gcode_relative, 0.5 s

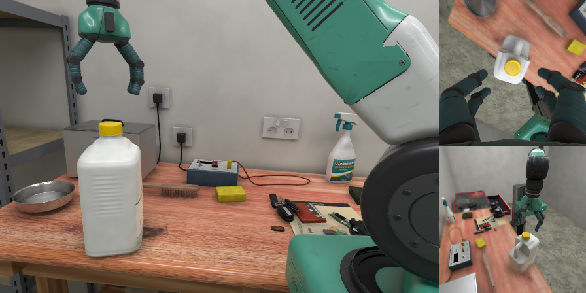R 489 -348 347, 0 0 -100, -84 -54 0, 86, tips 18 -51 147, 18 51 146, -18 50 147, -18 -51 146. Camera 269 215 381, -3 -97 -26, -100 2 4

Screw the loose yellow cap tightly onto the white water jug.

G91 G1 X-0.2 Y0.1 Z2.5 A0.0 B0.0 C0.0 S85.9
